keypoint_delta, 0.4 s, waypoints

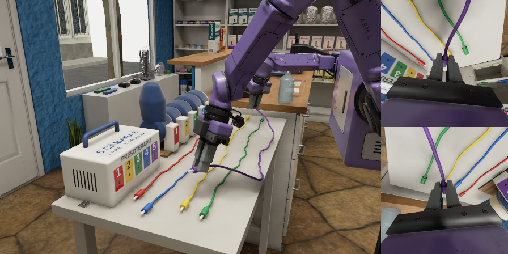R 281 334 1306, -9 94 32, -96 1 -29, 14. L 26 335 694, -30 94 -17, 47 -1 -88, 14. Base. Camera 428, 0 32 95, 100 0 0

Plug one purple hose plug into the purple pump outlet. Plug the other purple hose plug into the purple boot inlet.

R415505502447501484483500476 L450503583475501548507501528 B500500500
